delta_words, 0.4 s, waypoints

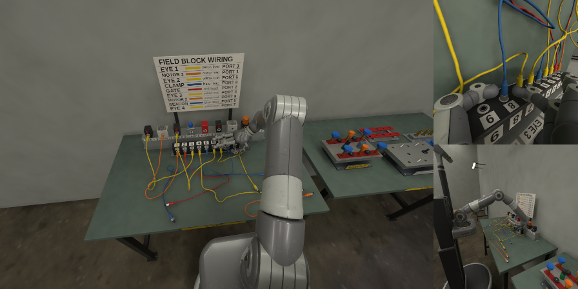R 69 776 674, -61 79 -7, -78 -61 -9, 24, tips 0 -25 157, 30 113 166, 0 22 160, -30 115 165. Base. Head -8 47. Camera 815, 0 73 68, 100 0 0

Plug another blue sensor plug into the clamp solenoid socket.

R right 1 up 1 near 1 close 1t500501500i500511492m500501500r500508493 B500500500
